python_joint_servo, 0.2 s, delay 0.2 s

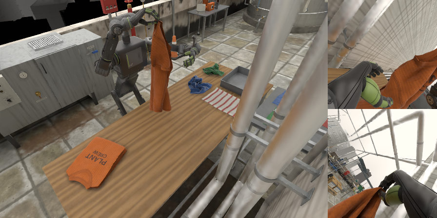R joints 110 32 -42 71 110 -51 -31, 511 -88 781, 60 69 -41, -4 54 84, 0, tips 15 45 122, 22 60 125, 4 60 125, -13 54 121, -28 56 109. L joints 71 47 -47 86 131 -49 34, 541 107 479, -29 -95 -12, -95 30 -6, 76, tips 15 -1 124, 21 -92 125, 4 -92 125, -13 -93 122, -27 -90 109. Torso joints 459. Base. Camera 1318 -796 1113, -54 49 -68, 70 72 -4
right.servo_j([1.917, 0.564, -0.727, 1.241, 1.923, -0.899, -0.541])
right.gripper.move(0.000)
right.move_thumb(0.015, 0.045, 0.122)
right.move_index(0.022, 0.060, 0.125)
right.move_middle(0.004, 0.060, 0.125)
right.move_ring(-0.013, 0.054, 0.121)
right.move_little(-0.028, 0.056, 0.109)
left.servo_j([1.236, 0.821, -0.820, 1.509, 2.292, -0.851, 0.598])
left.gripper.move(0.076)
left.move_thumb(0.015, -0.001, 0.124)
left.move_index(0.021, -0.092, 0.125)
left.move_middle(0.004, -0.092, 0.125)
left.move_ring(-0.013, -0.093, 0.122)
left.move_little(-0.027, -0.090, 0.109)
torso.move(0.459)
base.move(0.000, 0.000, 0.000)

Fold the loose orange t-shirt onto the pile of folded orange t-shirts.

right.servo_j([1.888, 0.481, -0.620, 1.091, 2.080, -1.037, -0.726])
right.move_thumb(0.018, 0.067, 0.111)
right.move_index(0.020, 0.043, 0.118)
right.move_middle(0.005, 0.051, 0.121)
left.servo_j([1.258, 0.748, -0.781, 1.348, 2.370, -1.047, 0.491])
left.gripper.move(0.078)
left.move_thumb(0.015, 0.000, 0.124)
left.move_index(0.021, -0.093, 0.125)
left.move_middle(0.004, -0.093, 0.125)
left.move_ring(-0.013, -0.094, 0.122)
left.move_little(-0.028, -0.094, 0.107)
